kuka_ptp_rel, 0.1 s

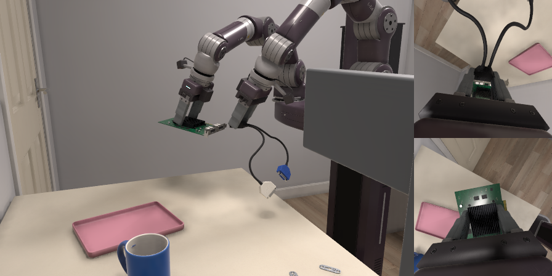R joints -28 34 37 36 153 -73 95, 569 -24 232, 23 -37 -90, -86 -52 -1, 61. L joints 2 -1 42 93 43 39 -94, 465 105 231, 26 -42 -87, 86 50 1, 39. Torso joints 687. Camera 976 967 438, -42 -87 -24, -90 44 -2

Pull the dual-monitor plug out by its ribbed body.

R: PTP_REL {A1 1.72, A2 2.64, A3 -1.18, A4 -1.23, A5 0.64, A6 2.87, A7 -5.63}
R: GRIP(51.4)
L: PTP_REL {A1 0.24, A2 2.08, A3 -0.89, A4 -1.91, A5 -0.30, A6 -0.08, A7 2.00}
L: GRIP(0.1)
